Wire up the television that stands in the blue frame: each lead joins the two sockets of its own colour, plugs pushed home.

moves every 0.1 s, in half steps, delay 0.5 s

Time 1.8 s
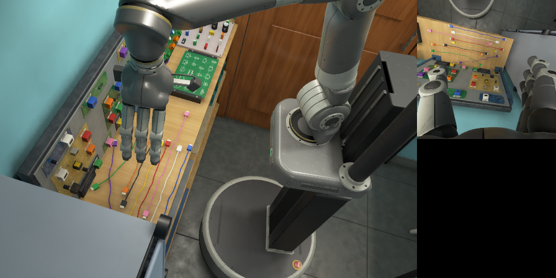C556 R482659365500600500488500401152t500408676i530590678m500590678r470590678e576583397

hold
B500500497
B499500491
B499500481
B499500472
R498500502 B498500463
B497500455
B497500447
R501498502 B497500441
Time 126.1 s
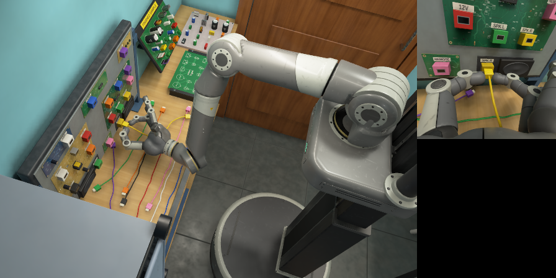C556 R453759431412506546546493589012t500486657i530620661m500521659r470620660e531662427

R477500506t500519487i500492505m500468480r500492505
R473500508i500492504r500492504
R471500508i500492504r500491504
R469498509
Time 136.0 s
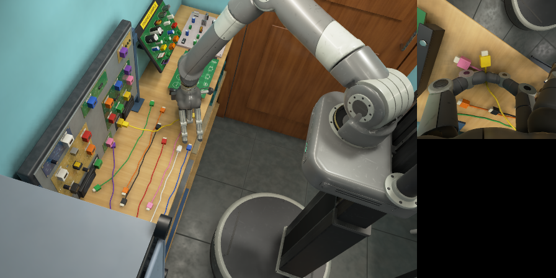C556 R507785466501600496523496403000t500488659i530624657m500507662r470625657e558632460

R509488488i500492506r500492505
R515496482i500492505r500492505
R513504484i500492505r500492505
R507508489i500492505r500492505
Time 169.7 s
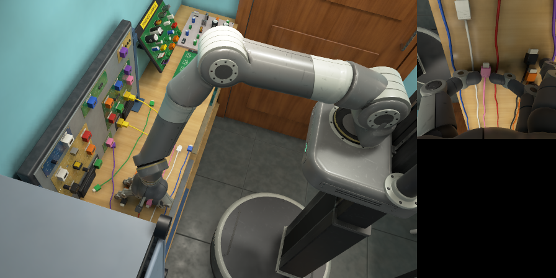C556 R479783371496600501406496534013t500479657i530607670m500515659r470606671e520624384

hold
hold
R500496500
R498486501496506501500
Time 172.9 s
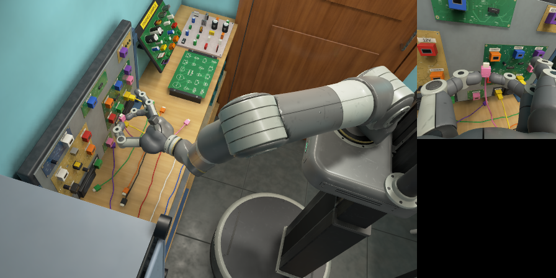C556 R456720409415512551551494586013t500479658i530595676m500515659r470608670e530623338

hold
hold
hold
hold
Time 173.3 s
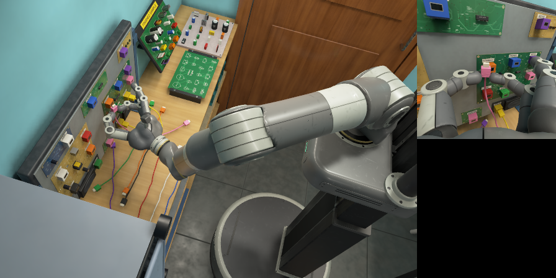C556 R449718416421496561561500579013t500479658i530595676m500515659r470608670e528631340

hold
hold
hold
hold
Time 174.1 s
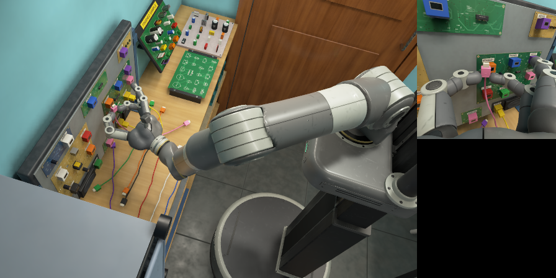C556 R449718416421496561561500579013t500479658i530595676m500515659r470608670e528631340

R487500511i500503499r500501499
R484500514t500502500i500504498m500496499r500502498
Ri500504498
R496500501i500504498m500497501r500499500
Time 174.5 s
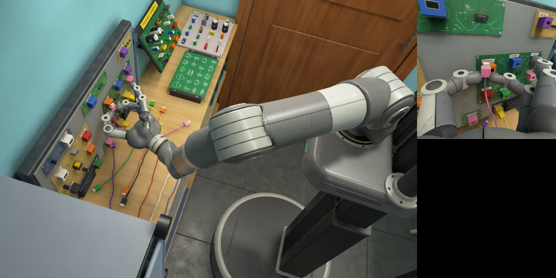C556 R447718418421497561561500579013t500479658i530595676m500515659r470608670e527631341

R508500493i500504498r500497502
R520500486i500504498r500496502
R517500489
hold
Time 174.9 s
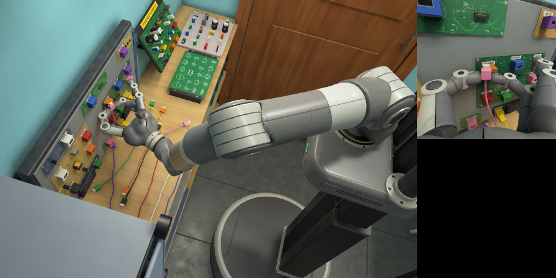C556 R445718420421498561561500579013t500479658i530597675m500515657r470608670e526631343

R502500499i500502499r500499500
hold
hold
hold
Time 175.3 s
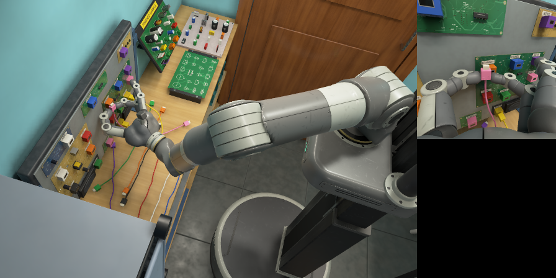C556 R447718418421498561561500579014t500478658i530602673m500516660r470607670e527630341

hold
hold
hold
R501506504491498488500
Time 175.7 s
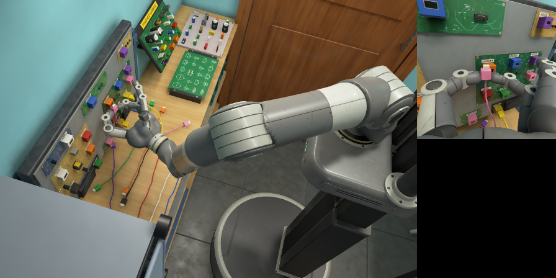C556 R448718418421498561561500579014t500478658i530604672m500516660r470604671e528630341

R504512505480496475500t500504498i500499500m500493497r500500501
R504512505476496468500t500505497i500496502m500492496r500496503
R504514505475496467500t500506497i500494503m500492496r500493504
R504514505475494467500i500494503r500494503
R506516504477494466500i500494503r500496502
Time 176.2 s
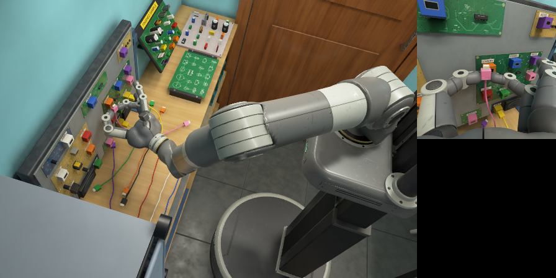C556 R448718418421498561561500579014t500478658i530604672m500516660r470604671e528630341

R506514504476494464500r500496501
R504512505476494464500
R504512505477496466500
R504512505481496471500
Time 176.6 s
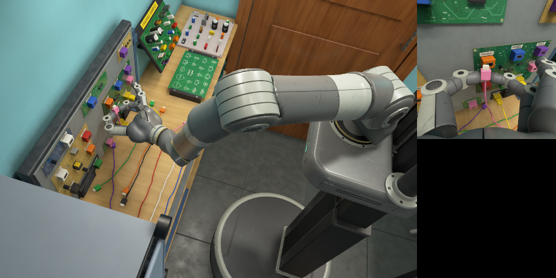C556 R449721419422524557559501581013t500479658i530601673m500515659r470601673e528614349

R498508505487496481500
R491506503
R482502504
R479498506
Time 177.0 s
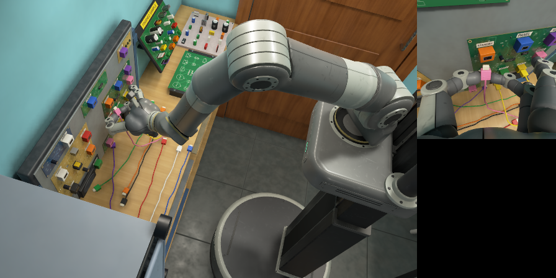C556 R450725419430553547556500583013t500479658i530596676m500515659r470595676e531599361

R484492504
R494490502
R506490498
R511492496500498500500
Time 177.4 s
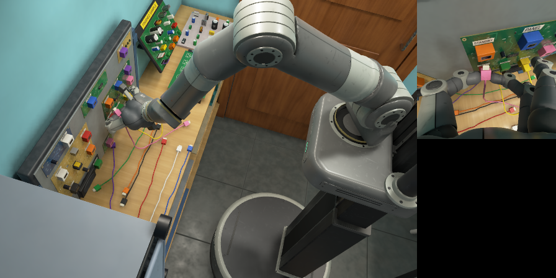C556 R450728420437567540554500584013t500479658i530596676m500515659r470595676e532594368

R511492496500496500500
R509490497500496500500
R508488497500496500500
R506486498
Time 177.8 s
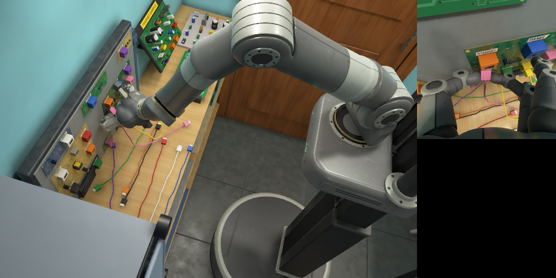C556 R446727421437567540554500584013t500479658i530596676m500515659r470595676e532594369

R503486501500498500500
R501488502500496500500
R499488503500496500500
R499488503501496504500
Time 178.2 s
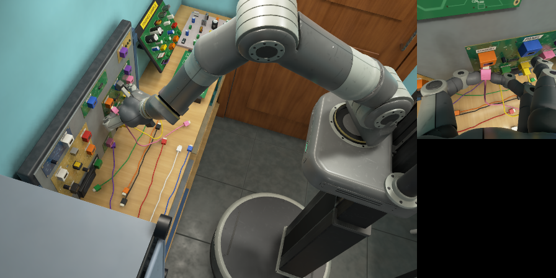C556 R448725420436567538552500585013t500479658i530596676m500515659r470595676e533592370

R500494500507496514500
R500498500513496525500
R501500502515496531500e479540482
R501500502516498532500
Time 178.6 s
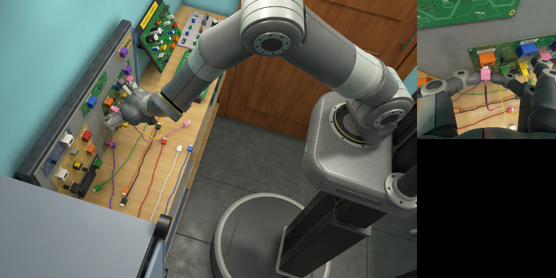C556 R449723420436567537550500587013t500479658i530596676m500515659r470595676e535589372

R500498500516498532500
R501498502516496532500
R499500503516496532500
R500500500515496531500
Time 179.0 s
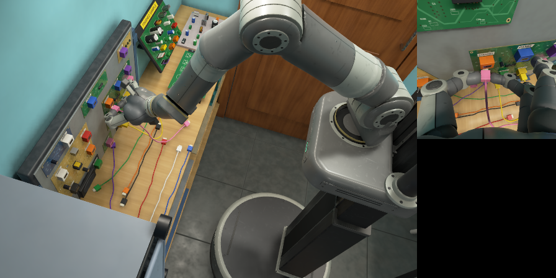C556 R449721420430561538547500588013t500479658i530596676m500515659r470595676e534591372

R508502497509498520500
R511504496
hold
R504500499
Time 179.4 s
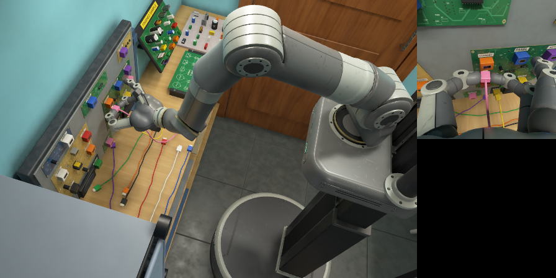C556 R449720420416535542545501589013t500479658i530596676m500515659r470595676e528602369

hold
hold
hold
hold
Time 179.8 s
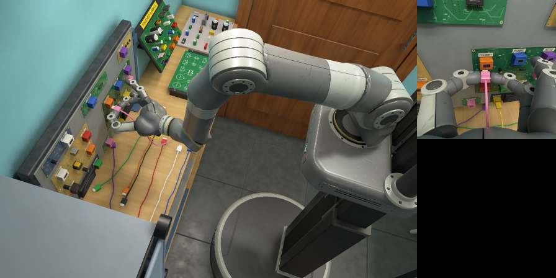C556 R450720420411519542543500590013t500479658i530596676m500515659r470595676e524612367

hold
R504500501
R519500495t500510495i500504498m500484492r500505498
R541500489t500517491i500505497m500474484r500506498
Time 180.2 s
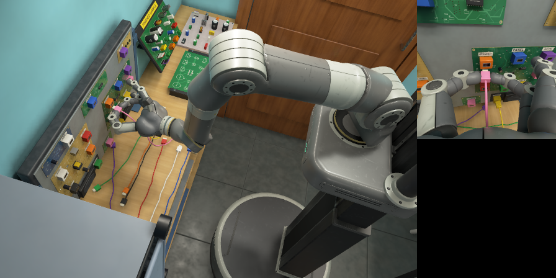C556 R450720420411519542543501590013t500479658i530596676m500515659r470595676e524612367

R562500484t500521487i500503499m500468477r500503499
R577500478i500499501r500499501
R587500477t500521487i500497502r500496502e504502475
R593500475i500496502r500496502e504508469
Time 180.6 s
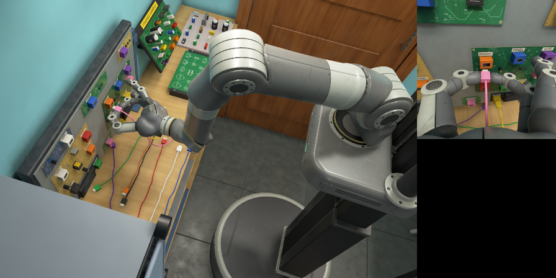C556 R450720420411519542543501590013t500479658i530596676m500515659r470595676e524612367

R593502475
R588508478
R571526485498500501500
R550546490497498499500
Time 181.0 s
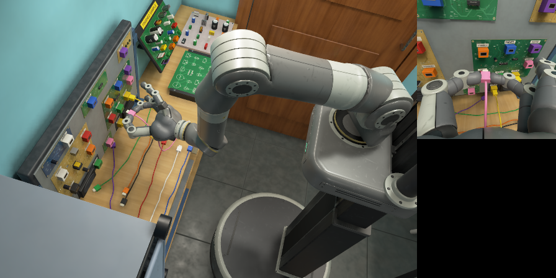C556 R463720416411519542543501590011t500480657i530599674m500514659r470599674e525611365

R523568494497498497500
R502584495495498498500
R489592487497496499500
R482592479500496500500
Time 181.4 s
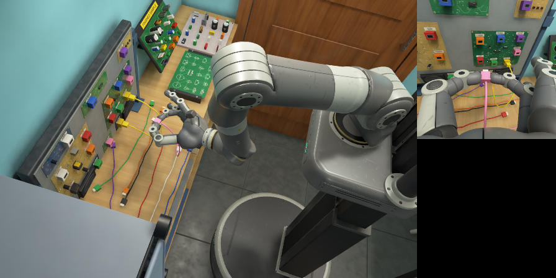C556 R484721411411520542543501590011t500480657i530596676m500515659r470596676e525613359

R474584471503494501500
R468572471504494501500
R455552482504494501500
R443530495503496501500
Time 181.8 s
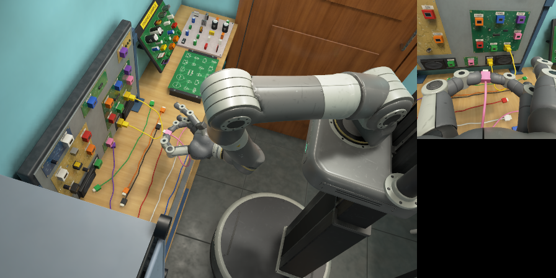C556 R490735409411522540542503591011t500480657i530596676m500515659r470596676e522629357

R435514509
R432504517
R428498520
R430498519
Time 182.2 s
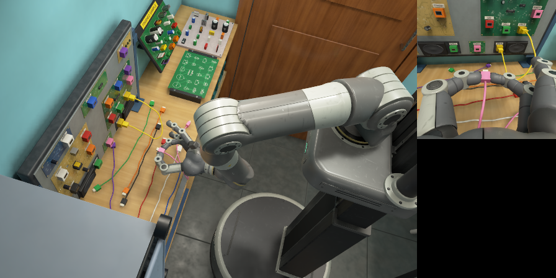C556 R485752404409520537538502592011t500480657i530596676m500515659r470596676e521648355

R434500518
R439500518
R449498517
R461498510
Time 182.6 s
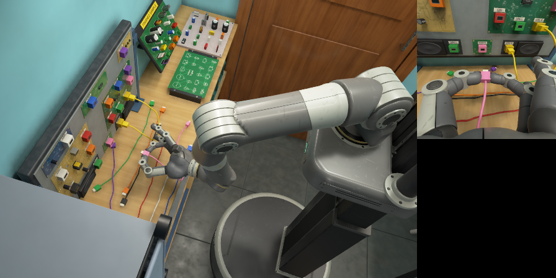C556 R472758404408518536537500593011t500480657i530596676m500515659r470596676e521650358

R481500505
R494500502
hold
hold
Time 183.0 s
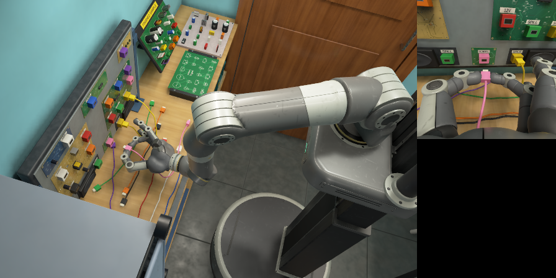C556 R455758408408518536536500593011t500480657i530596676m500515659r470596676e519649363

hold
hold
hold
hold
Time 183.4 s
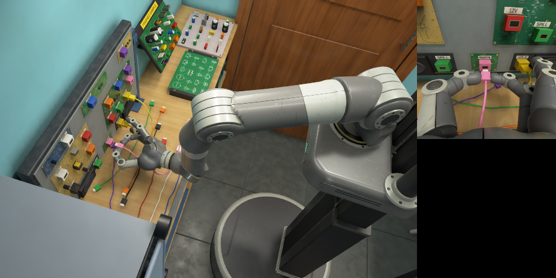C556 R449758410408519536536500593011t500480657i530596676m500515659r470596676e519649364

hold
hold
hold
hold
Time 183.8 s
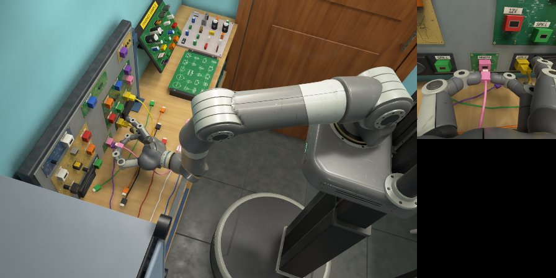C556 R449758410409519536536500593011t500480657i530596676m500515659r470596676e519649364

hold
hold
hold
hold
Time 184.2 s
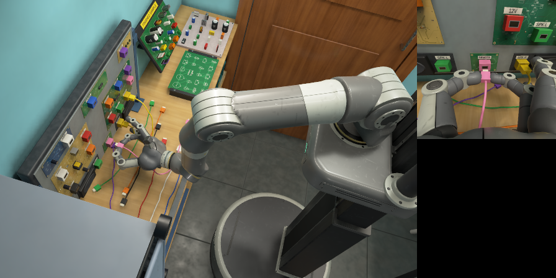C556 R449758410409519536536500593011t500480657i530596676m500515659r470596676e519649364

hold
hold
hold
hold
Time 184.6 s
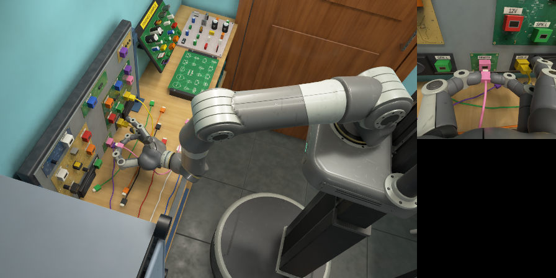C556 R449758410408519536536500593011t500480657i530596676m500515659r470596676e519649364

hold
hold
hold
hold
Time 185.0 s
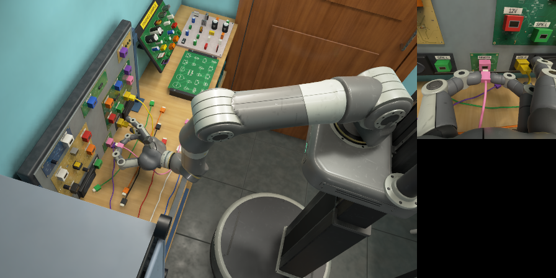C556 R449758410408519536536500593011t500480657i530596676m500515659r470596676e519649364

hold
hold
hold
hold
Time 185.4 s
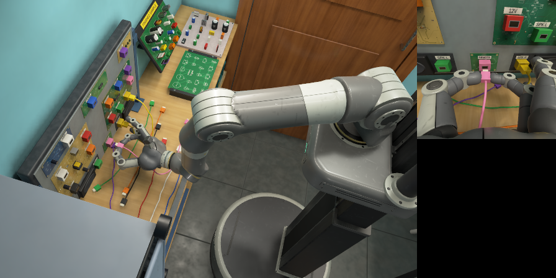C556 R449758410408519536536500593011t500480657i530596676m500515659r470596676e519649364

hold
hold
hold
hold
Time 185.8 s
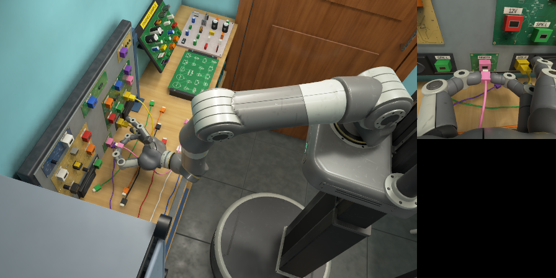C556 R449758410408519536536500593011t500480657i530596676m500515659r470596676e519649364

hold
hold
hold
hold
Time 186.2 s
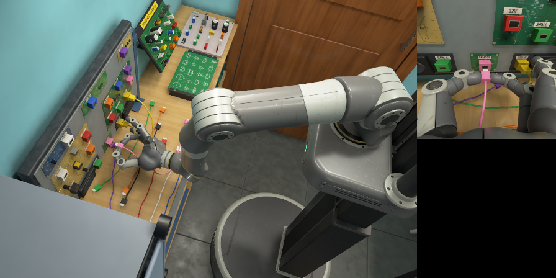C556 R449758410408519536536500593011t500480657i530596676m500515659r470596676e519649364

hold
hold
hold
hold
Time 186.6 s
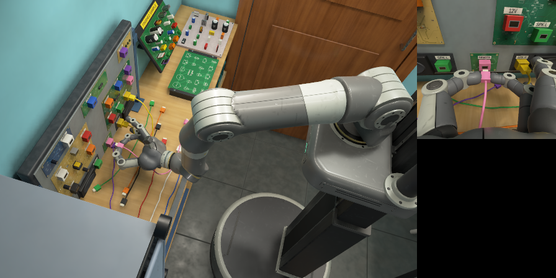C556 R449758410408519536536500593011t500480657i530596676m500515659r470596676e519649364

hold
hold
hold
hold
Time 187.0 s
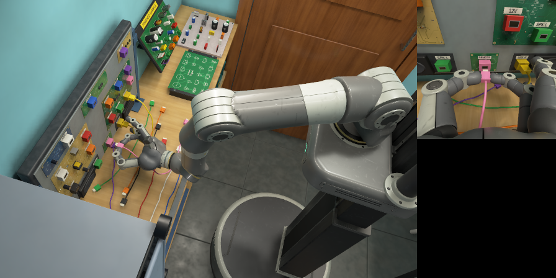C556 R449758410408519536536500593011t500480657i530596676m500515659r470596676e519649364

hold
hold
hold
hold
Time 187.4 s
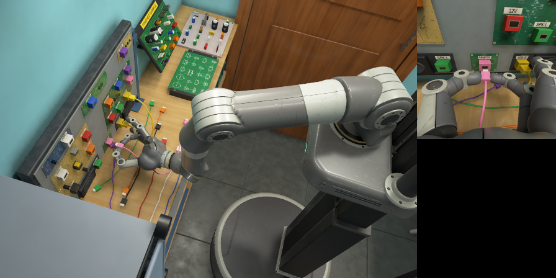C556 R449758410408519536536500593011t500480657i530596676m500515659r470596676e519649364

R494500502500494489500
R489500504499490481500
R489498506500492487500
R491500503500496494500
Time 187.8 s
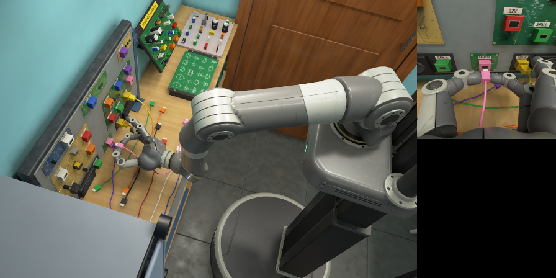C556 R449758410408519536536500593011t500480657i530596676m500515659r470596676e519649364

R491500503
R490498502
R491500503
R489500504
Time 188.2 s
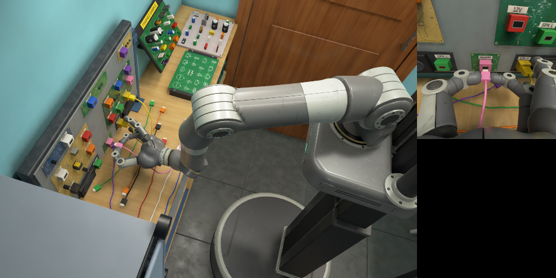C556 R448759410409525532533498594011t500480657i530596676m500515659r470596676e519645365

R487500505
R482500504
R481500505
R481500505
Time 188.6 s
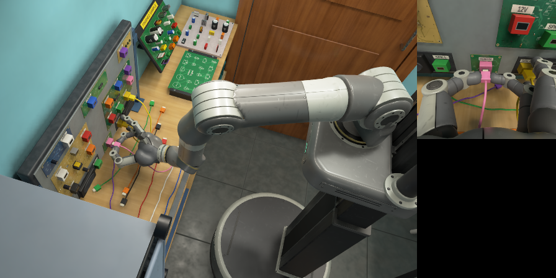C556 R446759411409528531531497595011t500480657i530596676m500515659r470596676e519644366

R481500505
R477500506
R473500508
R469500509
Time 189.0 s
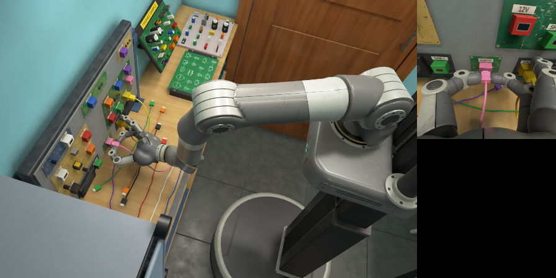C556 R445759411409528531531497595011t500480657i530596676m500515659r470596676e519644366

R465500510e500506500
R464500511
R464498511
R465498510
